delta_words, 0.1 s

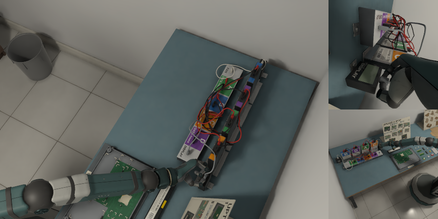R 59 1359 387, 78 52 -34, 46 -12 88, 2, tips 14 35 105, 18 59 109, 6 45 63. Base. Camera 1431, -7 89 45, 100 7 0

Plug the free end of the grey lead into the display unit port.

R left 2 down 12 away 1 tipleft 1 close 2t507523486i506475482m500500500 B500500500
